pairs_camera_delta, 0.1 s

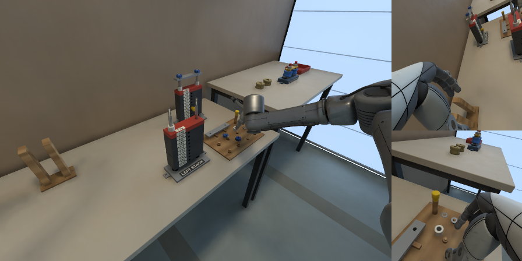R 230 -30 863, -28 58 77, 72 -40 57, 24, tips 14 23 134, 17 79 135, 7 47 80, -11 44 71. L -501 -19 364, 0 81 58, -24 57 -79, 62, tips 12 -12 134, 26 -90 135, 7 -90 135, -11 -43 71. Base. Head -11 36. Camera 572, 0 -81 -59

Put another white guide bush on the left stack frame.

R: position x=+6 y=-6 z=+34 rotation rx=+0.9 ry=+1.8 rz=+1.3 grip=-1 thumb thumb_x=+0 thumb_y=+0 thumb_z=+0 index index_x=+0 index_y=+0 index_z=+0 middle middle_x=+0 middle_y=+0 middle_z=+0 ring ring_x=+0 ring_y=+0 ring_z=+0 | L: position x=+0 y=+0 z=+0 rotation rx=+0.0 ry=+0.0 rz=+0.0 grip=-1 thumb thumb_x=-1 thumb_y=+0 thumb_z=+0 index index_x=+0 index_y=+0 index_z=+0 middle middle_x=+0 middle_y=-1 middle_z=+0 ring ring_x=+0 ring_y=+0 ring_z=+0 | base forward=+0 left=+0 turn_left=+0.0
